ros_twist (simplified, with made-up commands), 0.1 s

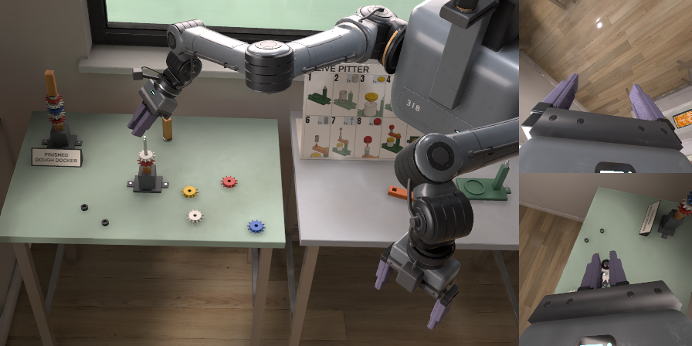R 490 -594 205, 62 -18 -76, -28 -96 0, 17. L 593 245 461, 0 0 -100, 0 100 0, 94. Base. Camera 1263 458 1390, -54 -44 -72, -69 72 7

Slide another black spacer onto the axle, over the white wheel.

right_twist: {linear: {x: -0.030, y: 0.046, z: -0.014}, angular: {x: -0.08, y: 0.05, z: -0.11}}
right_gripper: {position: 0.012}
left_twist: {linear: {x: 0.000, y: 0.000, z: 0.000}, angular: {x: 0.00, y: 0.00, z: 0.00}}
left_gripper: {position: 0.094}
cmd_vel: {linear: {x: 0.000, y: 0.000}, angular: {z: 0.00}}
